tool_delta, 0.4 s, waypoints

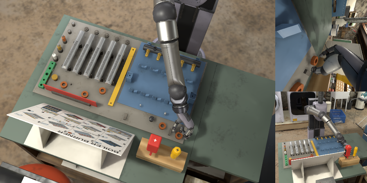R 211 1313 363, -35 79 -51, 83 0 -56, 27, tips 13 12 104, 13 66 105, 5 36 62, -9 34 56. Base. Camera 1344, 2 92 39, 100 -3 0

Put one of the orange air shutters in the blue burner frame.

R506500507500500500499t500500500i500500500r500500500
